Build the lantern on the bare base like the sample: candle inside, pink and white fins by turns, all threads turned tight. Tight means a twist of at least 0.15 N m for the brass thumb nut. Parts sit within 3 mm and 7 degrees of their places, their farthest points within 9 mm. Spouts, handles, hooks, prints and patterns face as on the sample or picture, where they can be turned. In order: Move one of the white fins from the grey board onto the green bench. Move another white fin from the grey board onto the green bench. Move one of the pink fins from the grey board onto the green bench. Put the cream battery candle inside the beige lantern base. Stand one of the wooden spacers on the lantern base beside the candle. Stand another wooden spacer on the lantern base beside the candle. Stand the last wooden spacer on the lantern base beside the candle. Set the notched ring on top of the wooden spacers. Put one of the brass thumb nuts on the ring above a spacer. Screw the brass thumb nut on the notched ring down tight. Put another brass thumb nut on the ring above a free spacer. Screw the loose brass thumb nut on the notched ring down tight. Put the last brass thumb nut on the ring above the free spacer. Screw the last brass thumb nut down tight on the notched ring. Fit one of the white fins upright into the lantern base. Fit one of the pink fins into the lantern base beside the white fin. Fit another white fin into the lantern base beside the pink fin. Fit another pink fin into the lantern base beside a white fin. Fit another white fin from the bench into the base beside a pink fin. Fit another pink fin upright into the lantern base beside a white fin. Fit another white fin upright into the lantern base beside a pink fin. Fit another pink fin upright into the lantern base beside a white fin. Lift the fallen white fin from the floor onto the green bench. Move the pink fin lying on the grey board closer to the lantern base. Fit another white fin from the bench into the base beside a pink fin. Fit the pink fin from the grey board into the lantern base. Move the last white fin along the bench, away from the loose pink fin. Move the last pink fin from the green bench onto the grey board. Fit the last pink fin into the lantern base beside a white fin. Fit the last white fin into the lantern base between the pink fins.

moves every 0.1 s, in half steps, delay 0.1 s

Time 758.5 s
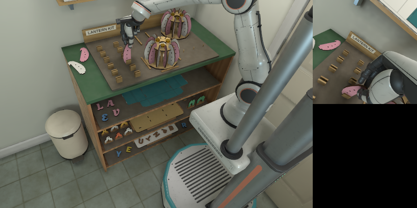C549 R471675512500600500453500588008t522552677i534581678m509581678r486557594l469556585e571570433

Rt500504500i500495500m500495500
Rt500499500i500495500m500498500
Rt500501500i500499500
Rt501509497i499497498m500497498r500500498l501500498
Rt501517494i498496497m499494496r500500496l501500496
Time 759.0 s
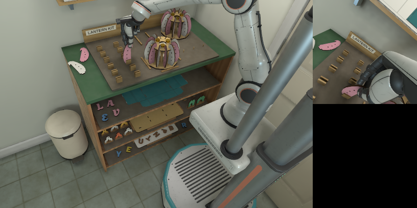C549 R471675512500600500453500588004t521552677i534577678m509578678r486557594l469556585e571570433

Rt502520493i498492497m499491496r500500496
Rr500500496l501501496
Rt502517494r500500496l501501496
Ri498492497r500500496
R502492499r500501496l500501497
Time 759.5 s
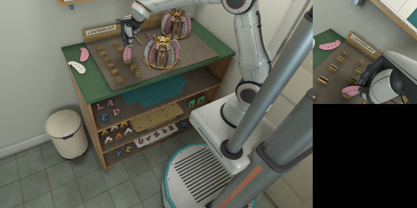C549 R471675512500600500453500588001t521555676i533577678m509577678r486557587l470557579e571570433

R502488499r500501496l500501497
R504480499
R504472499r499501496l500501497
R502464501
R502462501
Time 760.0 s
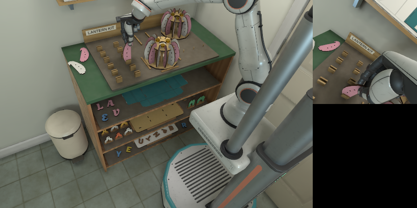C549 R471671512500600500453500588001t521555676i533577678m509577678r486558582l469558574e573569432

R502462499r500502499l500501498
R504466499
R502478499
Rr499502499
hold
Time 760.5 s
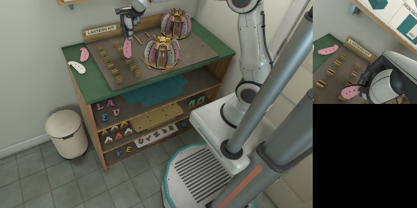C549 R471663512500600500453500588001t521555676i533577678m509577678r486560580l469560572e574568431

hold
R508492510499510502500t503526489i498487494m499487493l501499501
R512486524498520499500t504534485i497483493m499484491
R521480545497536497500
R527478561497550497500t504534485m499483491
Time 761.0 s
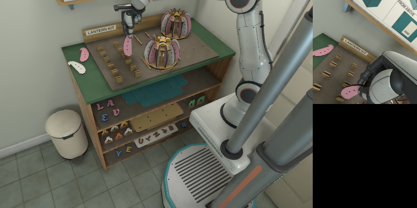C549 R473661518501600498467502594000t522556676i534576678m509577678r485561580l469559573e572570433

R531480570499556496500m498483491l500501500
R533484571503558495500
R538490568508560494500
R539494564510558494500
R540496558514556495500
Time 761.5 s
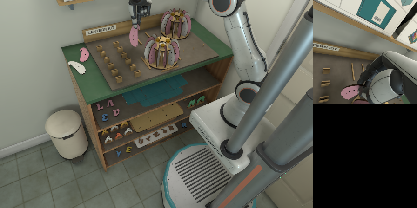C549 R482657536502600500521499598000t522556676i534577678m509577678r485561580l468560572e562579443

R540498552518556496500
R541502546519556497500
R543504540518556496500
R551508534515558498500
R559512528511558499500
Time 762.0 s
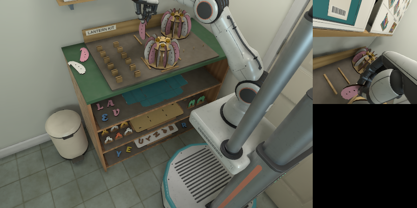C549 R493658549507599513567486573000t522556676i534577678m509577678r485561580l468560572e553591451

R567516520502558501500
R572518511493556504500
R572520501488554507500
R564520492486548507500
R545516485488532505500
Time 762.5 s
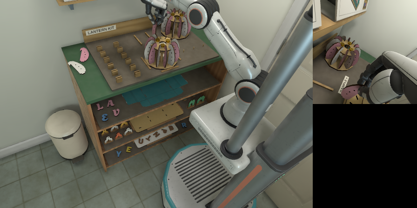C549 R510663551506600504595493532000t522556676i534577678m509577678r485561580l468560572e552602462

R526510480493516502500
R514504479
R509502484
R506502487
R505500491
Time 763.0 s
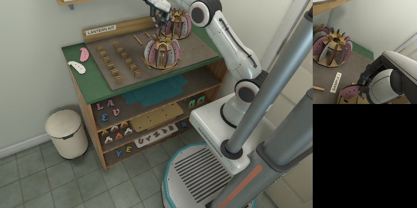C549 R513665547505600501597495525000t522556676i534577678m509577678r485561580l468560572e554599461

R505498495
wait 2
R502498499
hold
R503500495
R503502490502502499500
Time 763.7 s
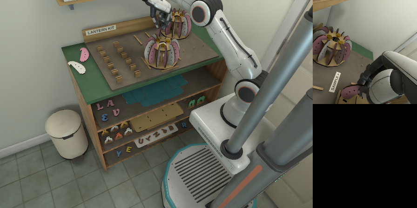C549 R513665547506600501597494525000t522556676i534577678m509577678r485561580l468560572e554598461

R503504490
R505508491
R504508493
R504508493
R504508493
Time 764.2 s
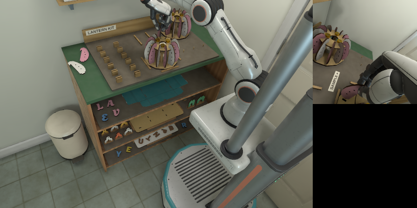C549 R514667545506600502597493524000t522556676i534577678m509577678r485561580l468560572e554597460

R505508491i495482493
R505512491
R503516490
R503516490
R505516491
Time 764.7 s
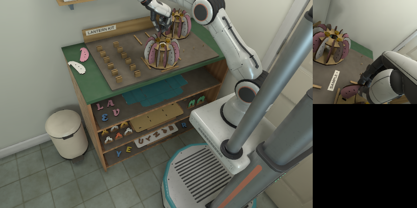C549 R514669543506600503597493524000t522556676i533577678m509577678r485561580l468560572e555595459

R504516493
R503514495
R503516497
R503516497
R503516497
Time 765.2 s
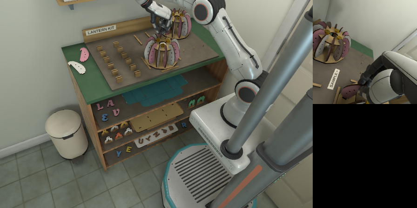C549 R514672543506600503597493524000t522556676i532577678m509577678r485561580l468560572e555595459

R502516499t503533486i497482492
R502516499
R502518499
R502498501500500500500
R502498499t504534485
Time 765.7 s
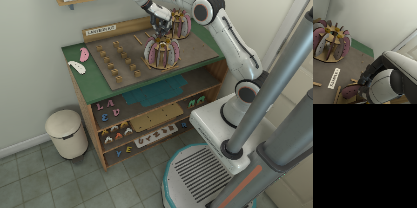C549 R514673543506600503597493524000t522556676i533577678m509577677r485561580l468560572e555596459

hold
hold
hold
hold
R502500499498500499500
R504498499498500501500
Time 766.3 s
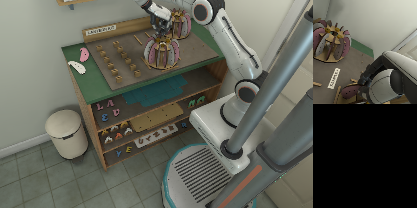C549 R514673543507600502597493524000t522556676i533576678m509577678r485561580l468560572e554596459

R504498499495498503500
hold
hold
R503502497
R503506497
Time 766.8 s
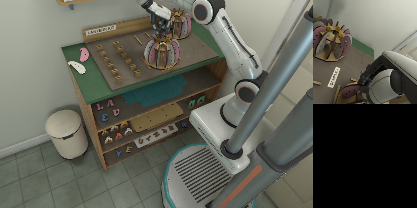C549 R514673543506600500597495525000t522556676i533576678m509577678r485561580l468560572e555595459

R503510497
R502514499
R502518499
R502498501500500500500
R502498499
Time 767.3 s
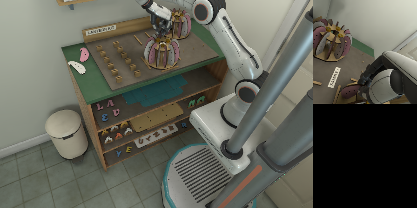C549 R514673543505600500597495525000t522556676i533576678m509577678r485561580l468560572e555595459

hold
hold
hold
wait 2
R503498497498502499500
R501498496496502499500
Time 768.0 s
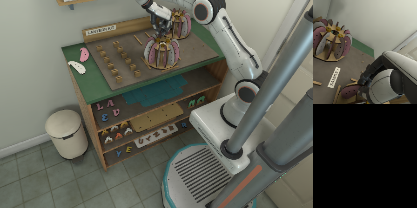C549 R514673543506600500597495525000t522556676i533576678m509577678r485561580l468560572e555595459

hold
R502498499499500498500
R502502499
R501506498
R503510497
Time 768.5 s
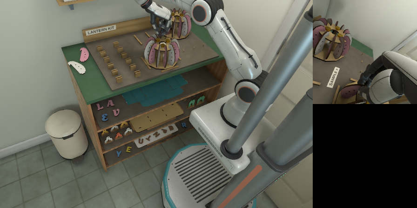C549 R514673543507600499597493525000t522556676i533576678m509577678r485561580l468560572e554597460

R503514497
R503516497
R502514499
R502512499
hold
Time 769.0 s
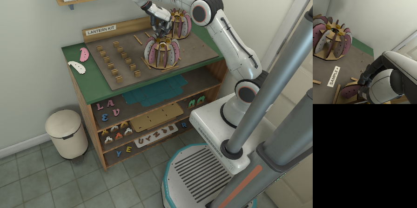C549 R514675542507600499597494525000t522556676i533576678m509577678r485561580l468560572e554597460

hold
R502512499
R502514499
R502516499
R502514499
R502508499
R502502499t503526490i497487495m499487494
Rt501509497i499496498m499496498
R502502499t500499500i500501500m500501500
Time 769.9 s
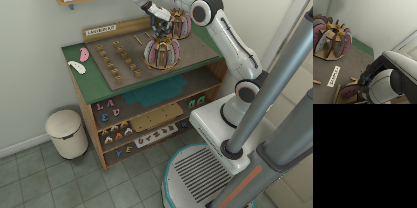C549 R514675542507600499597494525000t522556676i533577678m510577678r485561580l468560572e554598460

Rt500499500i500501500
Rt500498500i500501500m500501500
Rt500498500i500502500m500502500
hold
Rt500497500i500502500m500502499
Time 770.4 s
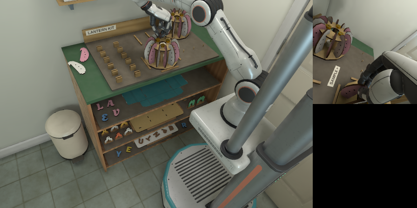C549 R514675542507600499597494525005t522554676i534580678m509580678r485561580l468560572e554598460

R502498499
R502490499t500497500
R502478499
R502464499r500500501l500500501
R502456499t500501501i500501500m500501501r501500504l499500504
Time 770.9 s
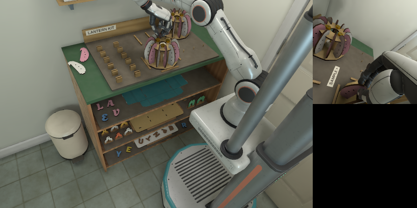C549 R514673542507600499597494525009t522551676i534581678m509581677r485561580l468560572e554597460

R504448499t500501501r501499506l501497507
R499446496499498502500t500496501i500505500m500505501r501497510l502495506
R476460475505492503500t500490500i500510500m500510500r500497507l502496505
R449478449511486505500t500485500i500514500m500514500r499500504l501498504
R430490429515478504500i500511500r499500503l500501504
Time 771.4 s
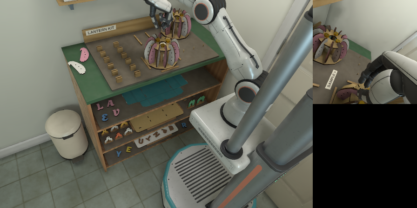C549 R510661539505600502596495528022t522545677i534588678m509589678r486558590l470555580e555591454

R422494421519472507500l501500503
R416498418520468510500
R421500417521468514500r500499502l501500501
R425502418520470518500
R427500418517470523500
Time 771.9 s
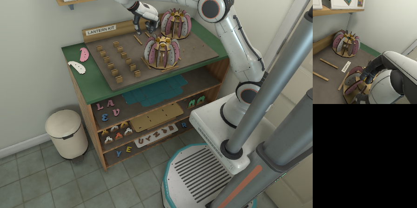C549 R488661519494598520585495552040t521536676i534597678m509597678r486558593l470555584e557579435

R433502426514470524500
R443502435512474524500
R460500454507482519500
R477498471503488511500
R492498490
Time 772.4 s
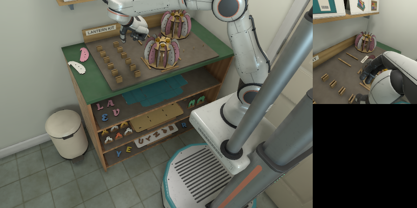C549 R471661502471592527572502569040t521536677i534597678m509597678r486557594l470555585e563572425

R501498498499498502500
hold
hold
hold
hold
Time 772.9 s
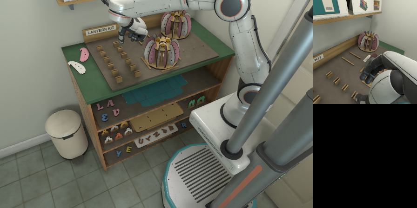C549 R470661502470592527571503571040t521536677i534597678m509597678r486557594l470555585e563572425

hold
R502498501
hold
R504498501
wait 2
B502506500
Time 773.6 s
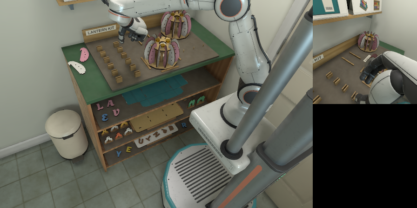C549 R470661502470592527571503571040t521536677i534597678m509597678r486557594l470555585e563572425

B506516501
B511528501
B515539501
B518548501
B520554502
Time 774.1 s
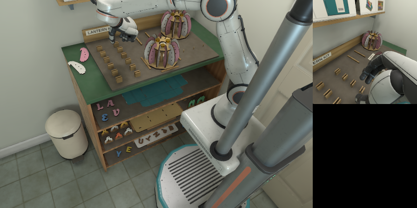C549 R453661499469591526570503571040t521536677i534597678m509597678r486557594l470555585e546572422

B521559502
B522561502
B522560502
B521557502
B520553501
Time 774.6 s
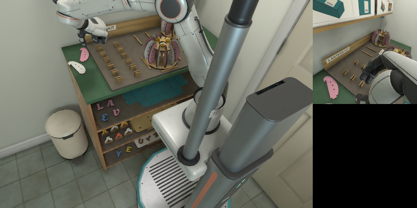C549 R418661492470592526570503572040t521536677i534597678m509597678r486557594l470555585e512572416

R504496499 B517546501
B514537501
B510527501
B506515501
hold
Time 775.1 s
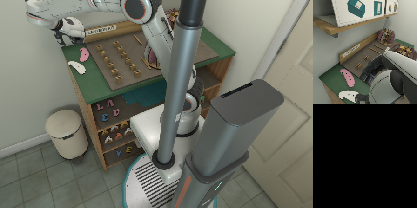C549 R399661488470592526570503572040t521536677i534597678m509597678r486557594l470555585e493572412

hold
hold
hold
hold
hold
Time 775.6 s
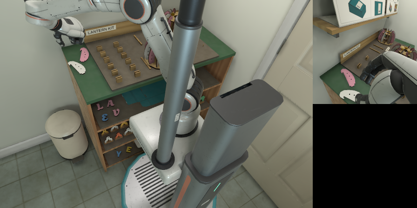C549 R399661488469592526570503572040t521536677i534597678m509597678r486557594l470555585e493572412

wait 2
Rt500496501i500506501m499497498
Rt499483503i497521504m498481485
Rt500467502i495533502m498470462
Rt500460499i493540498m500469439
Rt501466496i492531495m501486448
